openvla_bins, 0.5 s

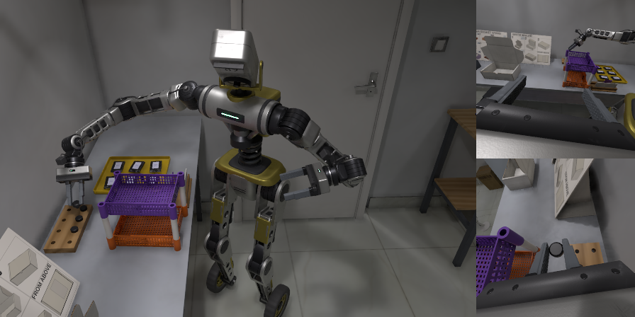R -566 151 1342, 12 97 -19, -98 10 -15, 26. L 145 84 1168, -96 25 12, 0 -44 90, 110. Base. Camera 1070, -1 -83 -56

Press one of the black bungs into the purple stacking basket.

183 71 121 129 111 117 0 128 128 128 128 128 128 255 128 128 128
